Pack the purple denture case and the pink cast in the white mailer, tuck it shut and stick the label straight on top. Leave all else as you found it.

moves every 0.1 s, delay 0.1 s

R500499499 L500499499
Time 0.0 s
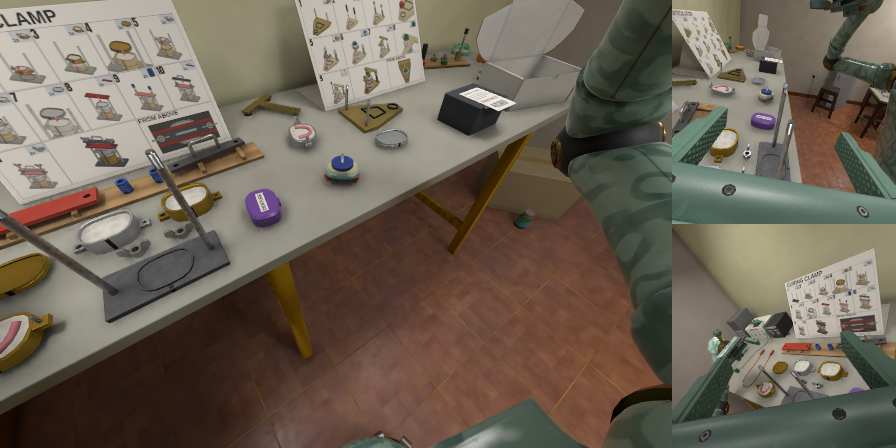C549 R494493314406516529533532589110e581544318 L404532286586514549549505413110e374578212

R501497499 L500497499e499496497
R501492498e507491496 L501492498e497487491
R501486497e511483492 L501486498e496477487
R502480496501500500500e511478490 L501480498501500500500e497471487
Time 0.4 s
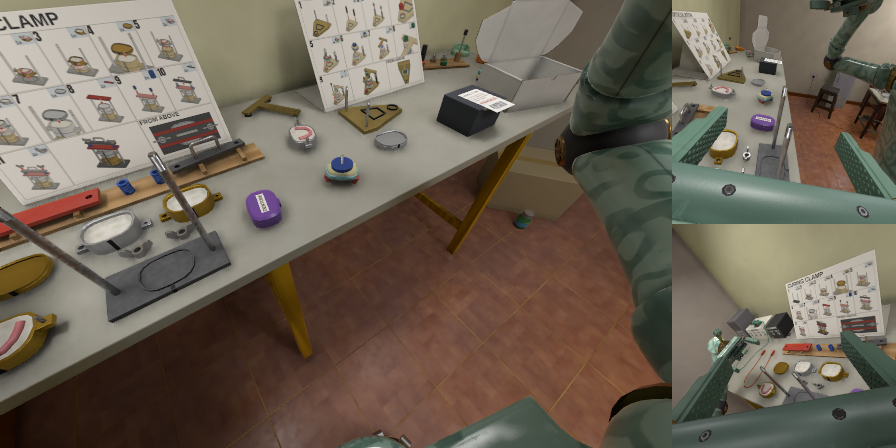C549 R494492315406516529533532589110e582544318 L404532287586514549549505413110e373577212

R501475497e509474490 L501475498e497467489
R501471499e507471490 L501472499e496465491
R500475500e506475491 L500475499e498469493
R500479500e505479491 L500479499e500472494
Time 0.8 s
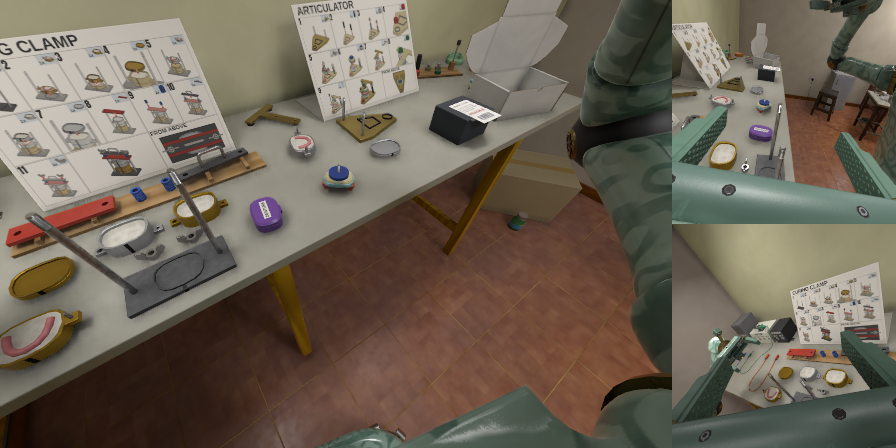C549 R492490319406516529533531589110e584542319 L402530291586513549549506413110e370572212

R500479499e505479491 L500478500e500472495
R501477499e505477491 L500477500e500472495
R501478500e505479492 L500479499e500473495
R500480500e504480492 L500480500e501474496
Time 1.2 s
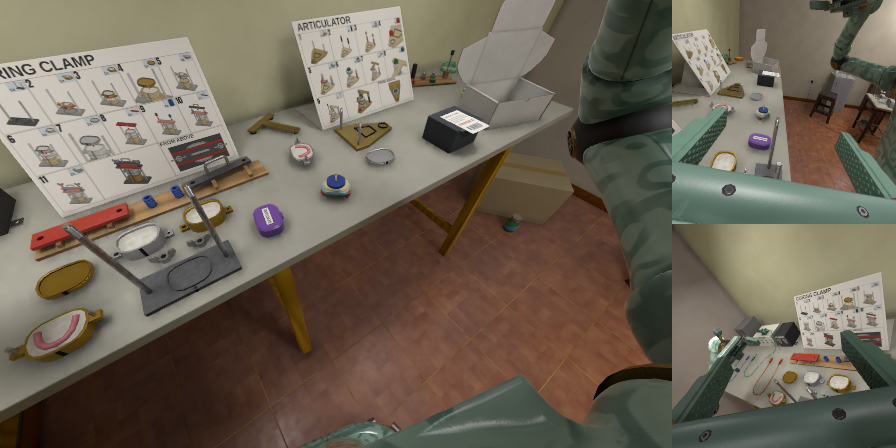C549 R491491323406516529532531589110e584541320 L401530296586513549549506413110e369570214

R500481500e504480492 L500480500e501474496
R500480500e504479492 L500480500e501474496
R500478501e504477493 L500479500e501473497
R500479501e504478493 L500479500e501474497
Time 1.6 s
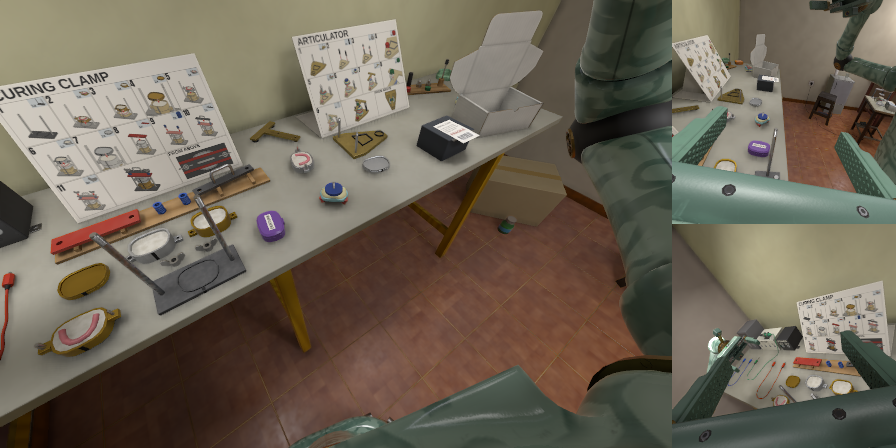C549 R489491328406516529533531589110e584542320 L399531300586513549549506413110e368568216

R500481501e504479493 L500480501e501474497
R500483501e505481493 L500483501e501475496
R500488500499500500500e505485493 L500489500499500500500e501479495
R500495500e504492496 L500495500e500488497
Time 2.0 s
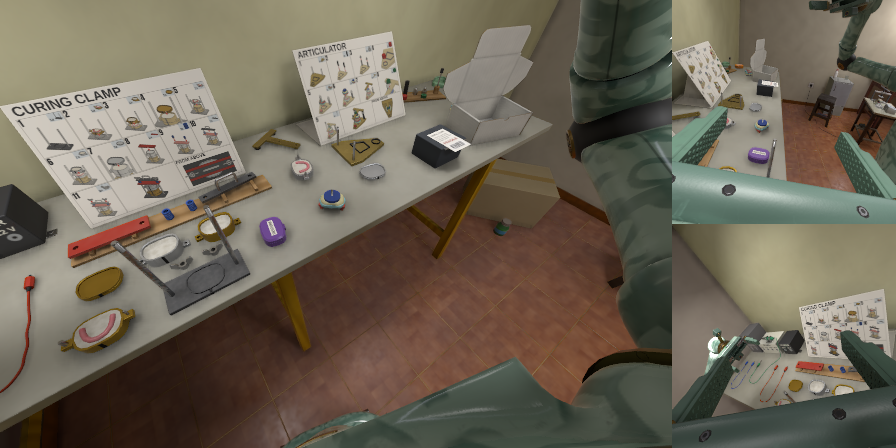C549 R488493332406516529533531589110e585542321 L398533304586513549549506413110e367566219

R500499501 L500499501e499496499
L500500501
hold
hold
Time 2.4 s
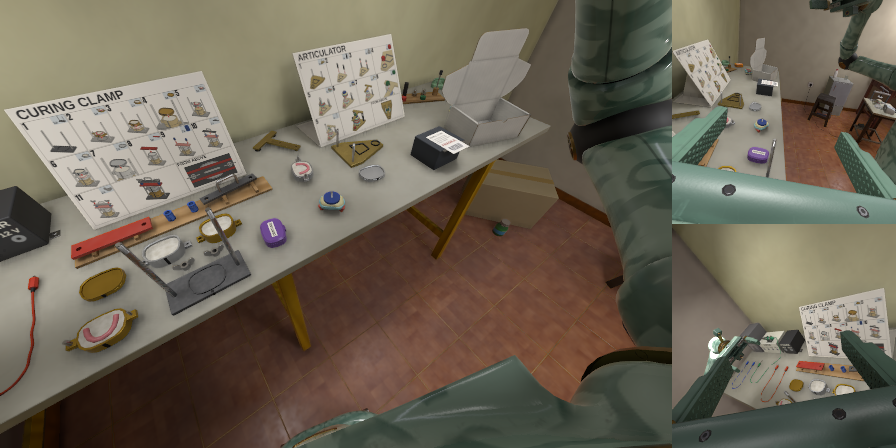C549 R488494333406517529533532589110e586541320 L398534305586514549549505413110e367564218

R510519501500502496500 L513505508497493502500
R518541504499505491500 L526513518493486503496
R523550505498506490500 L533515521492483503500
R523549505498505490497 L531515520492483503500
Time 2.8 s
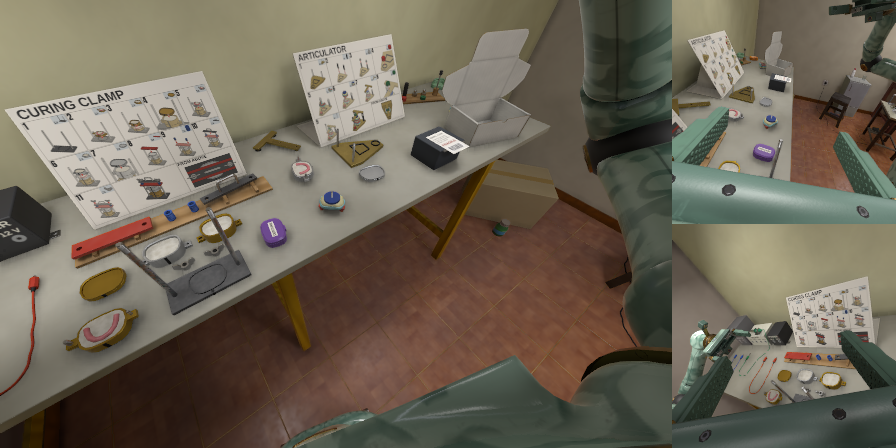C549 R493505334409524533539530587110e591544317 L405538310578520559560501420106e367565217

R521549505498505489500 L530516520492483503500
R520548505498505488500 L530515520492484503497
R522548505498505489500 L530515519492484503500
R523548505498505489497 L530515519492483503500
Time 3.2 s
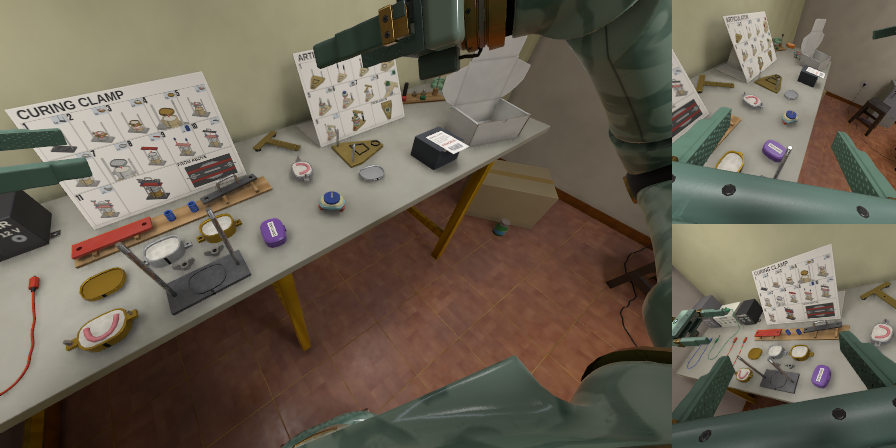C549 R502527337417539539550525583107e604549309 L418545319561531573578495437103e367565218

R522548504499505489500 L530515519492483503500
R522549505499505489500 L530515519492483503496
R522549505498506489500 L530515519492483503500
R522548505498506489500 L530515519492483503500
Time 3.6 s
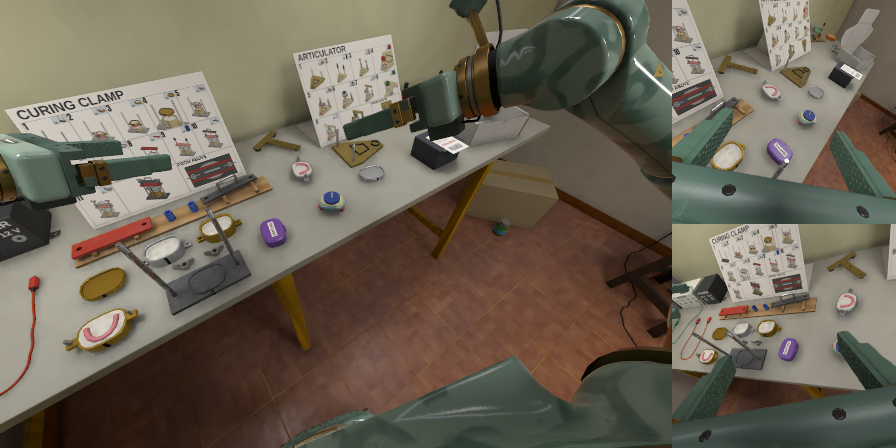C549 R512549339427553544560518578104e614551299 L431552328540543581591492460099e369564231

R523548504498505489500 L529515518492484503500
R523547504498505489497 L530515517492484504497
R521544504499505490500 L529514516493485504500e517461543
R520541504499505491496 L526514515493486503500e512436536
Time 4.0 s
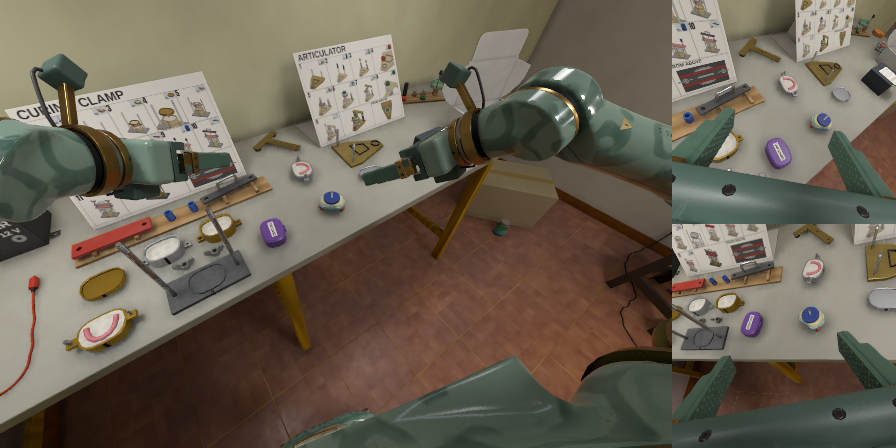C549 R521570342441565548569510572101e620550291 L444559336518554582598493484096e379562252

R520541503498505491500 L522517514493485502500e519434534
R521545504498505490500 L522522514492484503497e533448537
R516534503499504492500 L522527513492484503500e540467535
R508515501 L521534512491484502500e544481532
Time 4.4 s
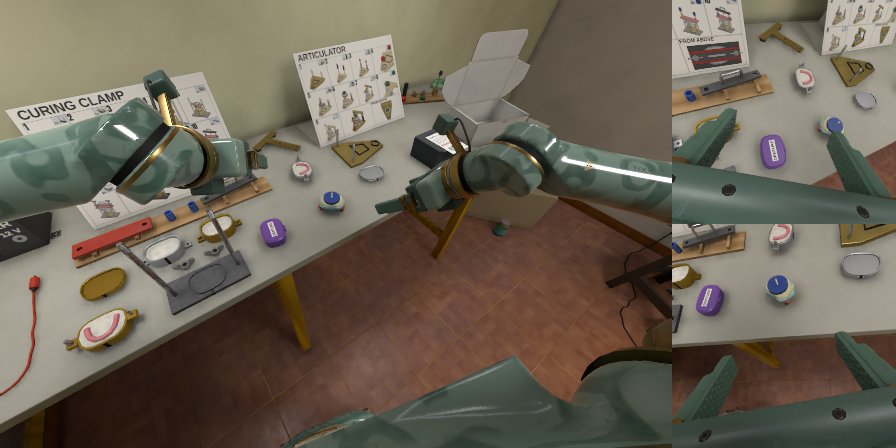C549 R530589344454573550574501567100e622551288 L454568343496563578600496508093e388537268

L517541509492485501500e543489527
L512546505493486500500e538495521
L507550502494488499500e533499516
L503551499494491499500e527504512
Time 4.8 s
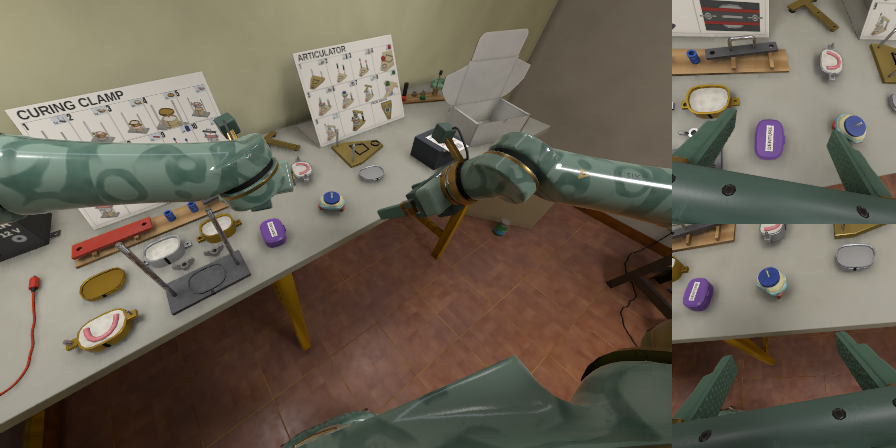C549 R531591344456574551575500566100e622551287 L461587347479571567595499530093e407531280

L500552497495492499500e522507509
L499552497496492498500e521511508
L499537498497494498500e517508506
L500515498
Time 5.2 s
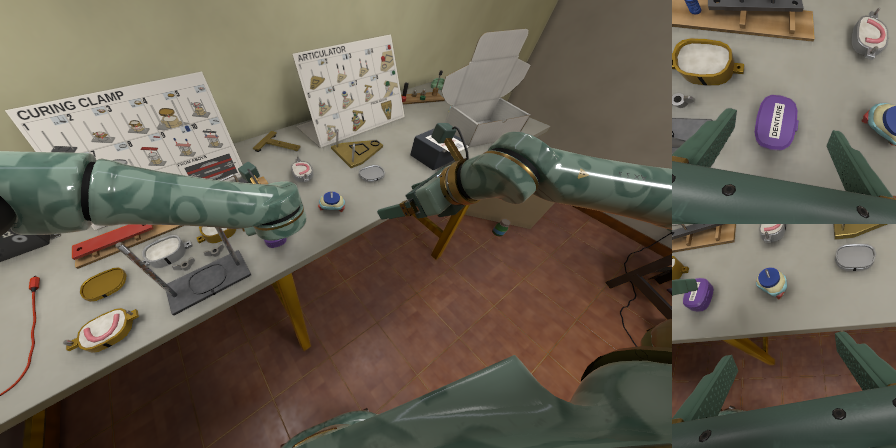C549 R531591344456574551575500566100e622551287 L461609346472576559591500542093e418535285

hold
L500499499
L500500500500500500496
L497507503
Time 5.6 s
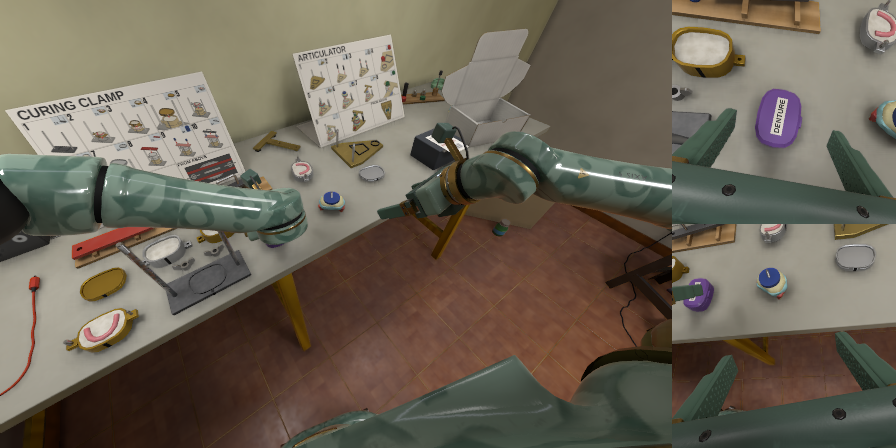C549 R531591344455574551575500566100e622551287 L461611346472576558590500543093e420535285

L493518507
L491524510500500500497
L493524511500500500495
L495521510
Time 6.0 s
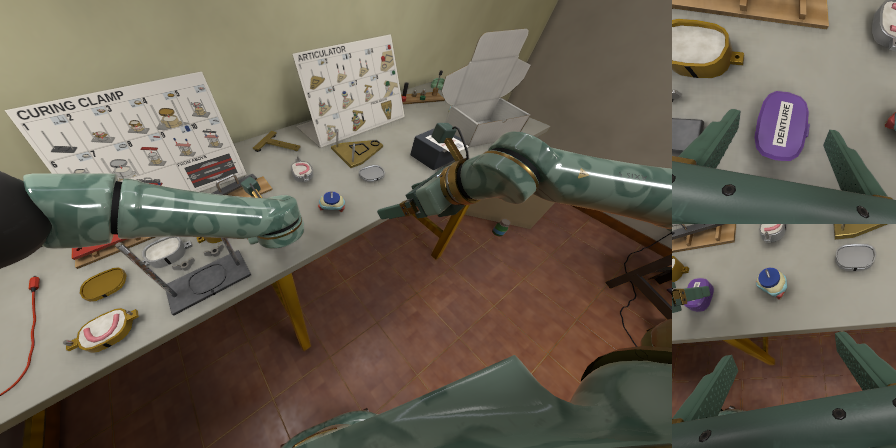C549 R531591344455574551575500566100e622551287 L458619350472576558590500543084e420541285

L495518509
L496512506
L498505502
hold
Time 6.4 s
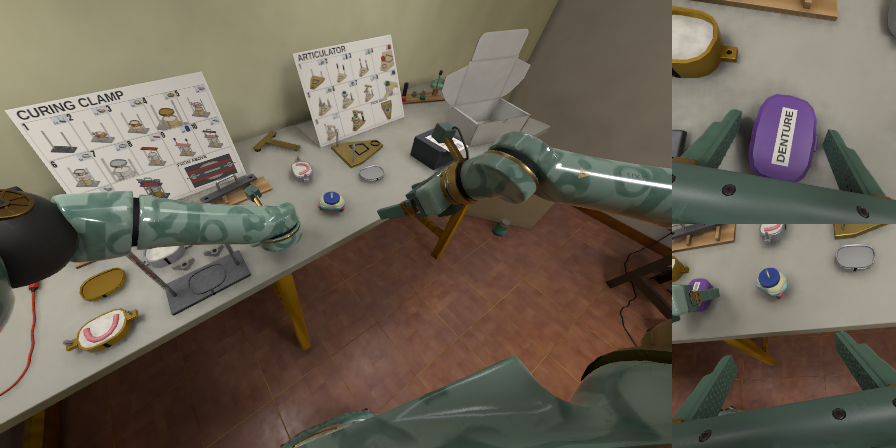C549 R531591344455574551575500566100e622551287 L456626353472577558590500543084e421548285

L500499500
L500499500500500500460
L500500500500500500460
L500500500500500500460
L500500499500500500460
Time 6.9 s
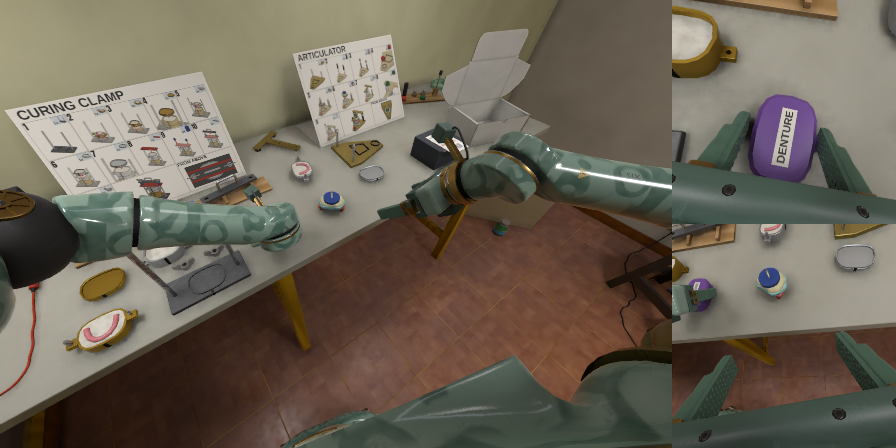C549 R531591344455574551575500566100e622551287 L456626353472576558590500543060e421548285

L500500499500500500490
L500500499500500500490
L500496500500500500490
L500481500
L501466498500502500500
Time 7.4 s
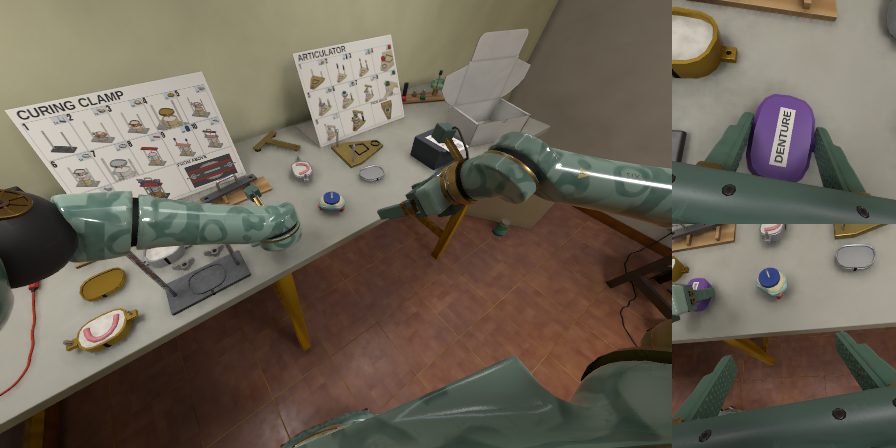C549 R531591344455574551575500566100e622551287 L456625353472576558590500543060e421548285

L504460493500505500500
L508462488500509500500
L511469483500513500500e486472494
L513476480500516500500
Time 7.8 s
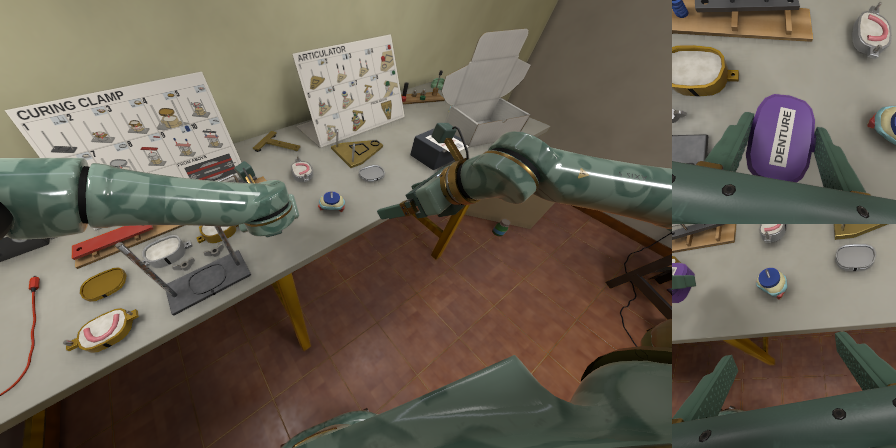C549 R531591344455574551575500566100e622551287 L459608350478576561594500534060e416536284

L514482478499517500500
L515486478499517500500
L515487478500517500500
L515487477500517500500
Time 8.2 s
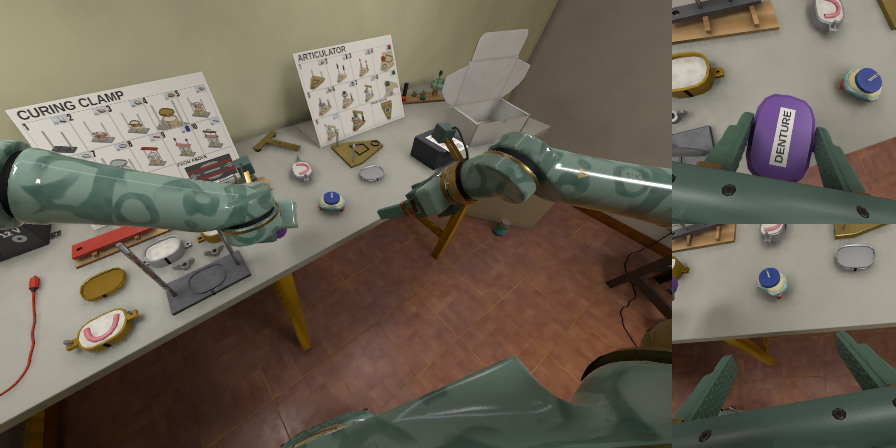C549 R531591344455574551575500566100e622551287 L465601340494576564600500509060e409528281

L515487477500517500500
L514487477499517500500
L514487477499517500500e488488491
L513489479500516499500e491491492
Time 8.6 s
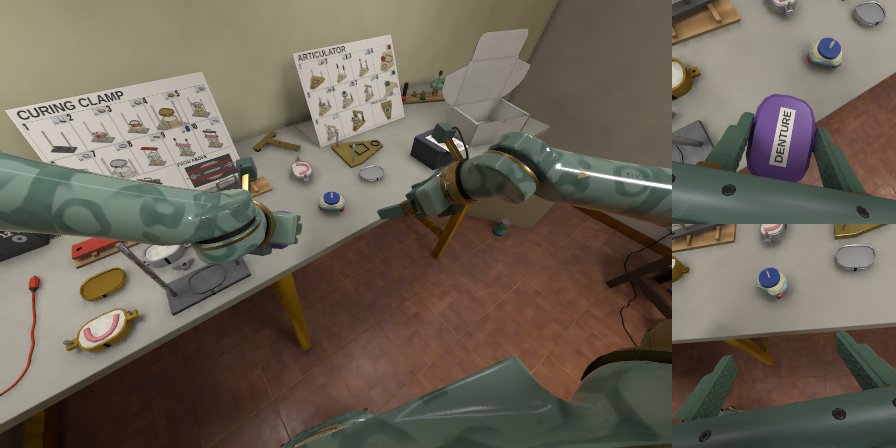C549 R531591344455574551575500566100e622551287 L471595330510577563598501483060e403524277

L508493488500509500500
hold
hold
hold
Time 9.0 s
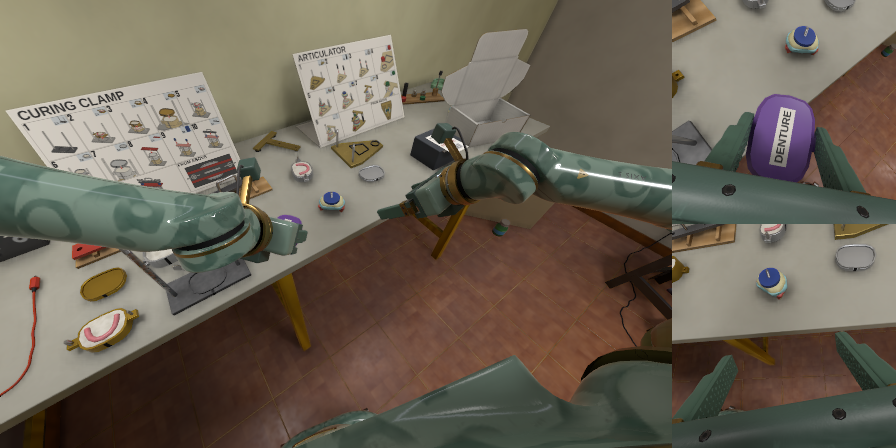C549 R531591344455574551575500566100e622551287 L474593326518577562596501472060e401521275

hold
B501497500
B502493500
B504488500
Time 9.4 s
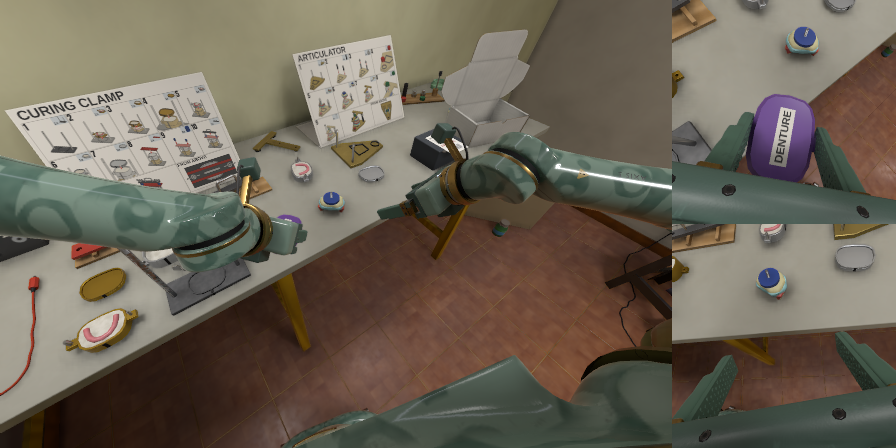C549 R531591344456574551575500566100e622551287 L474593326518576562596501472060e401521275

B506483500
B507478500
B508474500
B510470501
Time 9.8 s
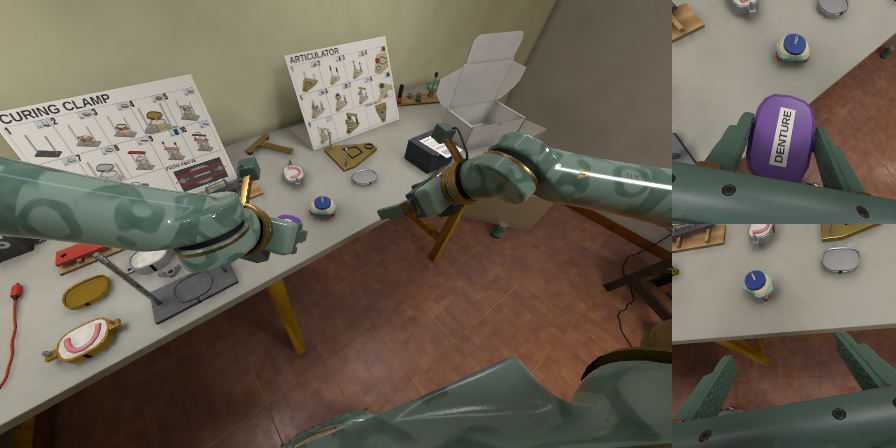C549 R531591344456574551575500566100e621551286 L474593326518577562596501472060e400521274

B512465501
B513461500
B514457500
B515453500
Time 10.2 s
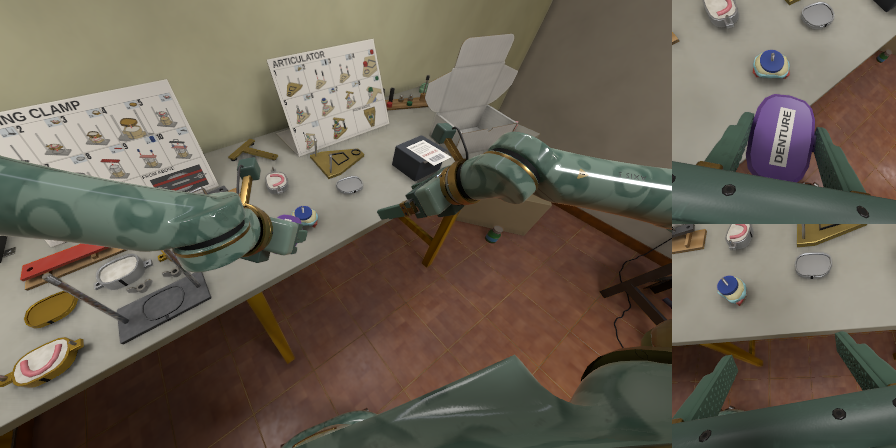C549 R531591344456574551575500566100e620551286 L474593326518577562596501472060e400521274

B517449501
B518446501
B519444501
B519441500
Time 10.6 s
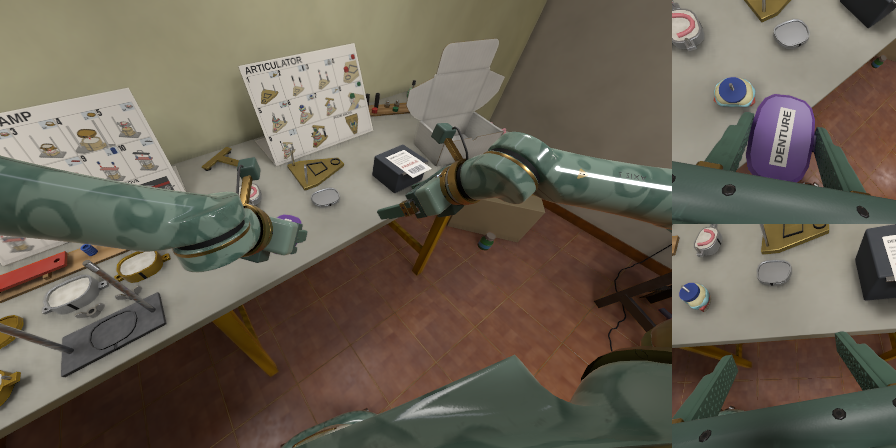C549 R531591344455574551575500566100e619551285 L474593326518577562596501472060e399521273

B520438500
B521436500
B522435501
B522432501
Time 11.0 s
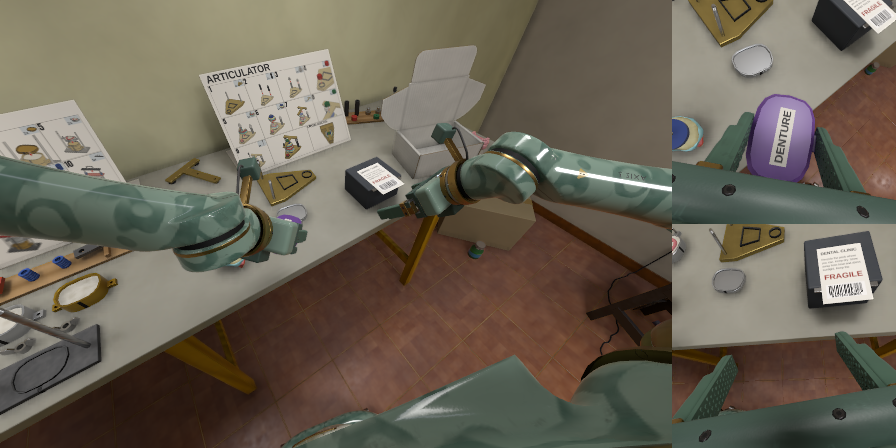C549 R531591344455574551575500566100e619551285 L474593326518577562596501472060e398521273

B522432501
B523431501
B523430500
B523430500
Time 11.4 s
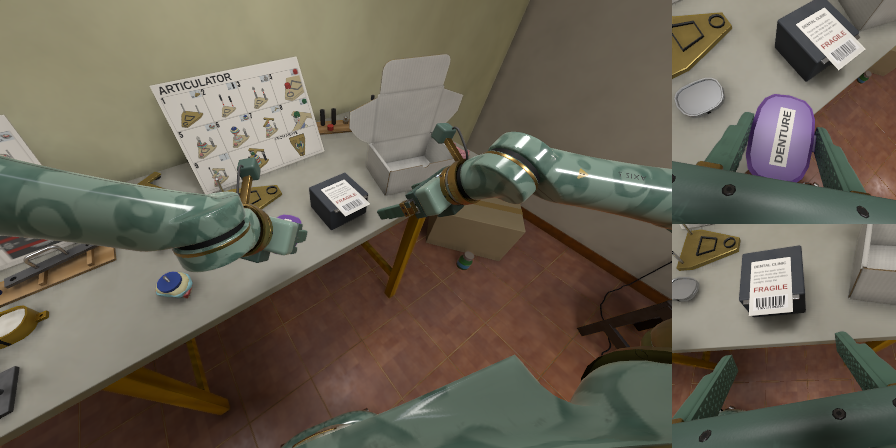C549 R531591344455574551575500566100e618551285 L474593326517577562596501472060e398521273

B523430501
B523430501
B523431501
B522433500
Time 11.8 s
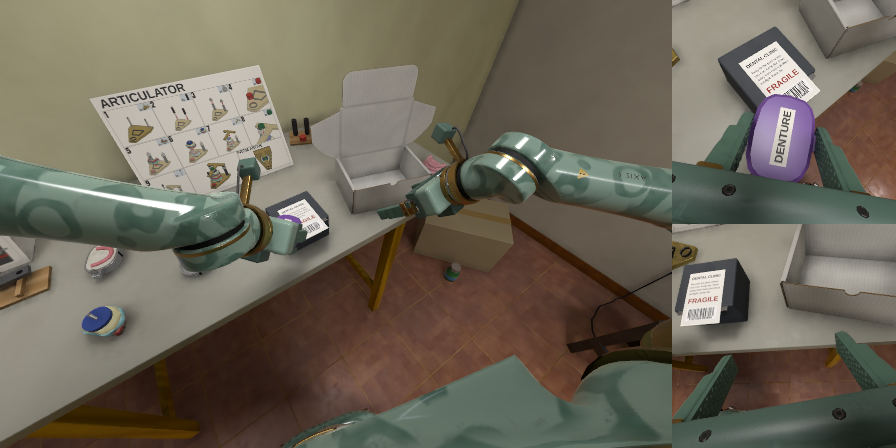C549 R531591344455574551575500566100e618551285 L474593326517577562596501472060e398521273

B521434500
B521435501
B521437501
B520439501
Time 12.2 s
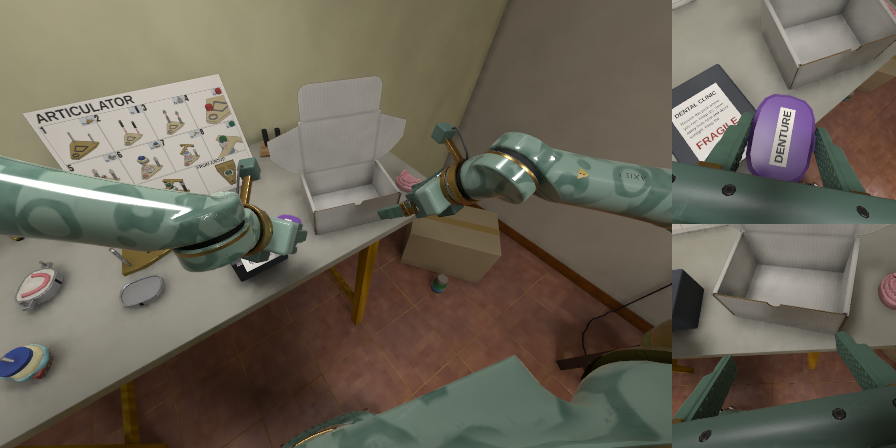C549 R531591344455574551575500566100e619551285 L474593326518577562596501472060e398521273

B519443500
B518445500
B517448500
B516452501
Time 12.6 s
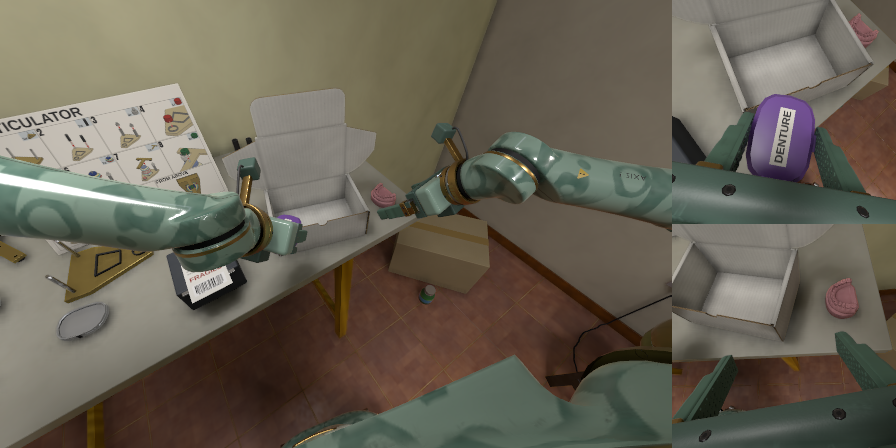C549 R531591344455574551575500566100e619551285 L474593326518577562596501472060e399521274

B515455501
B513459501
B512463500
B511467500
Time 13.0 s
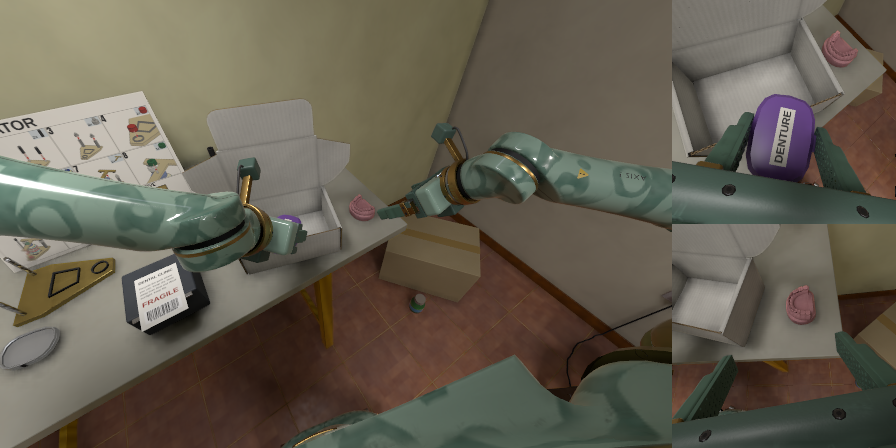C549 R531591344455574550575500566100e620551286 L474593326517577562596501472060e400521274

B510472500
B508476500
B506481500
B504486500
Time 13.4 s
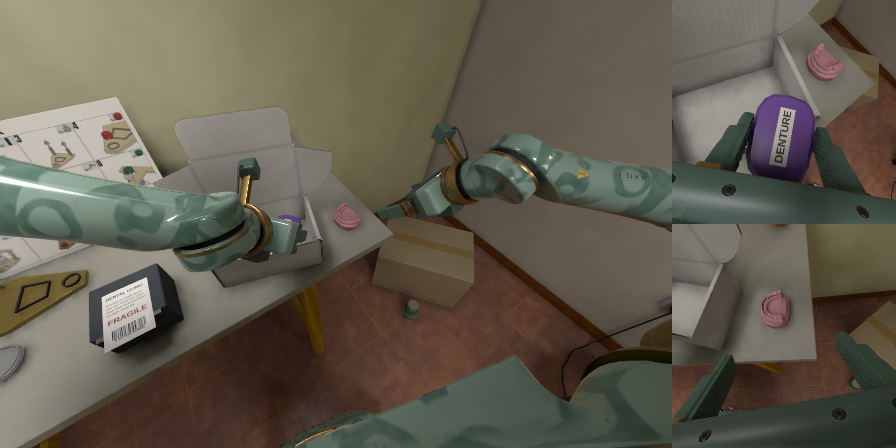C549 R531591344455574550575500566100e621551286 L474593326517577562596501472060e400521274

B503490500
hold
hold
hold
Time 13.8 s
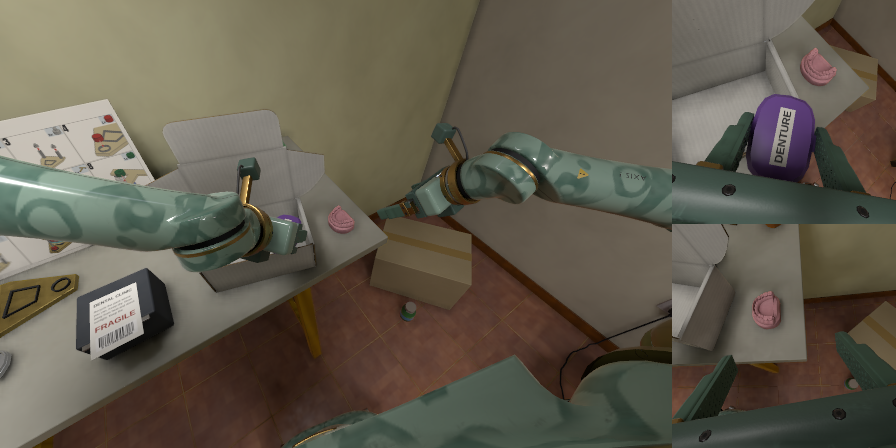C549 R530591344455574550575500566100e622551287 L474593326517577562596501472060e401521275

hold
hold
hold
hold
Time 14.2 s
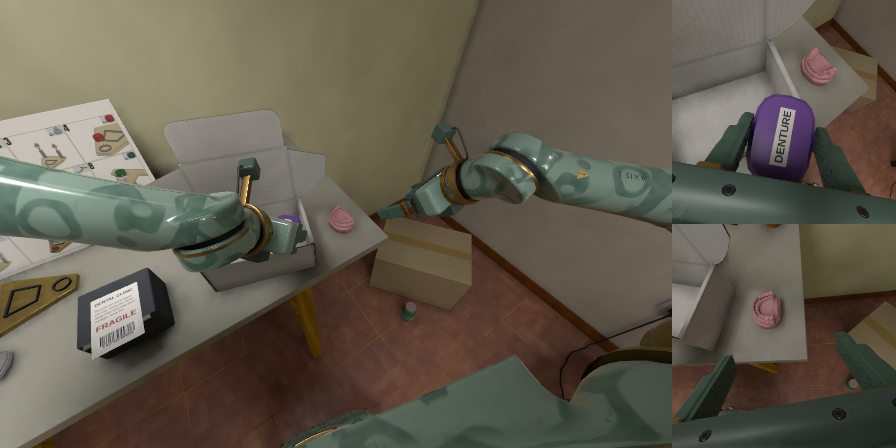C549 R531591344455574551575500566100e622551287 L474593326518577562596501472060e401521275

R499500500500499500500 L499499500500501500500
R495503504500492500500 L497500503500508500500
R490507509500485500500 L495502507500515500500
R488508511500482500500 L493503509500518499500
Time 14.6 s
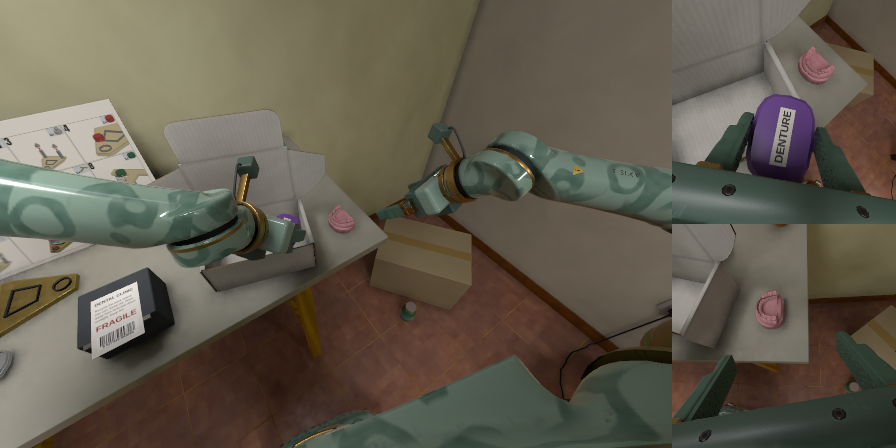C549 R529592345452574547569500572100e621552288 L473593327522577560593501464060e399521274

R488508511500481499503 L493502509500518499500
R489508510500481499500 L493502508500518500500
R489508510500481500500 L493502508499519500500e497491495
R489509510500481500500 L493502508499519500500e501486497
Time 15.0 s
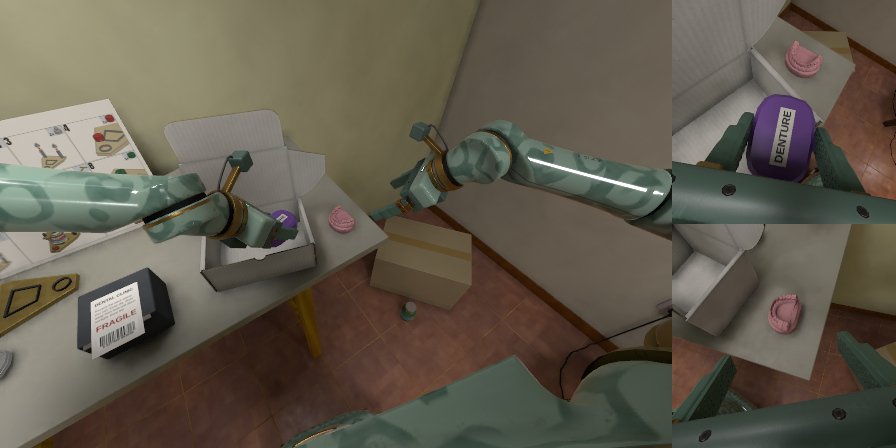C549 R524596350441575531546500589103e617556292 L470595331538577551580501440060e393522270

R489509511501481500500 L492501508500518500500
R489508510501481500500 L492501508501518500500
R490509510500481499503 L493502508500518499500
R490508511500481499500 L493503508500518499500
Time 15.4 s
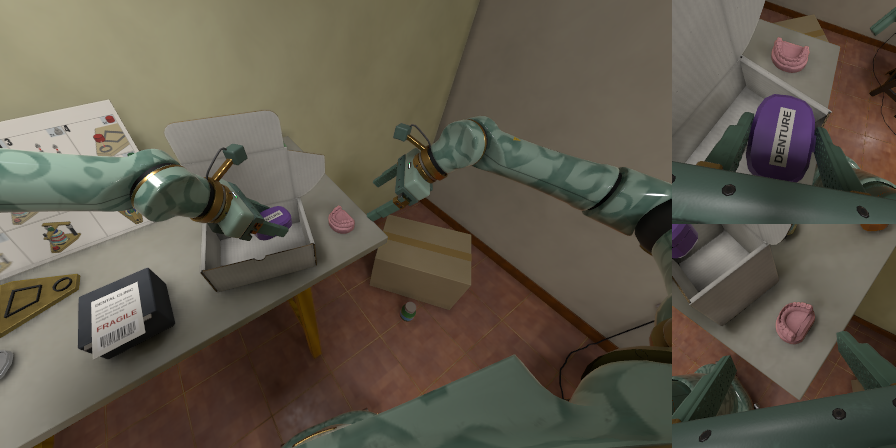C549 R519601355435575513519500598103e610562299 L467596335550577539560501420060e393520270

R490508510500482499500 L493505508500519500500
R490508510501482499500 L494510508500519500500
R491509510501481500500 L497518507500518499500
R491509510500481500500 L502531507501512499500
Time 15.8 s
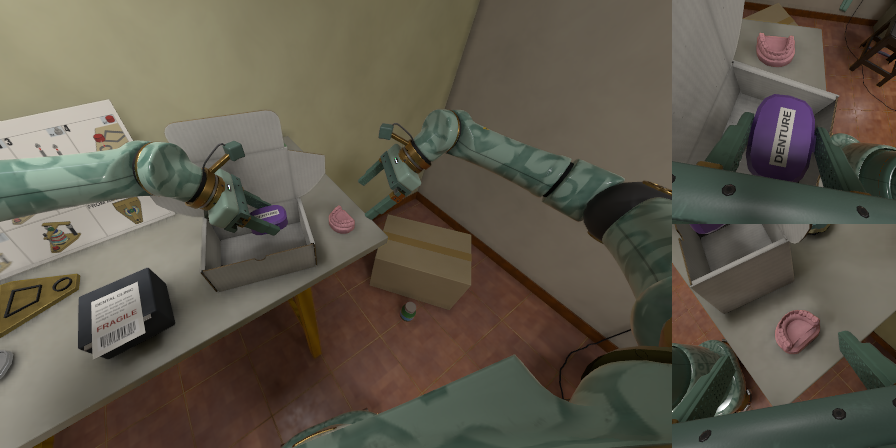C549 R515604360435576494491500600106e600565307 L464600339560577523537499407060e391534270

R491509511500481499500 L507543506501505500500
R492508511501481499500 L509547504
R492508511501481499500 L508544503
R492509511501482499500 L505534501
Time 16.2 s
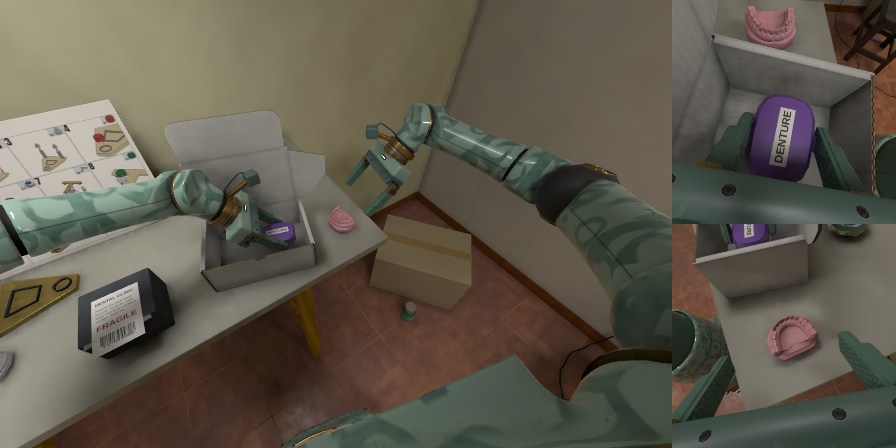C549 R511609364440576475462500593106e586564316 L467618341562576518529499404060e397548274

R492508510501483499500 L502523500
R496504506501490500500 L500511499
R499500502 L500504499500501500517
R501500501500500499500
